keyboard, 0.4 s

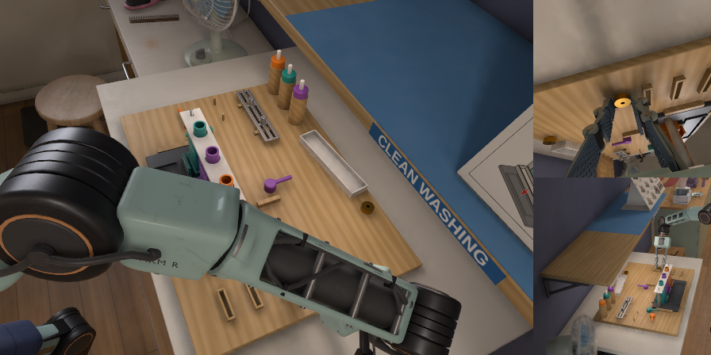R 123 626 281, -24 82 52, -91 -1 -42, 29. Base. Camera 671, 6 78 62, 100 -8 0

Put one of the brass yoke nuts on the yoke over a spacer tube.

> r1 x12
